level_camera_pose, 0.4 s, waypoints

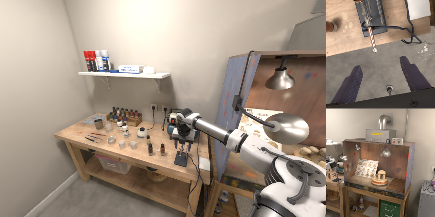R 114 458 496, 5 99 14, 95 0 -32, 64. Base. Head 0 23. Camera 1454, 0 39 92, 100 0 0
R529615374505599514595500468064 B500500500 E500500

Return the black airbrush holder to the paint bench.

done
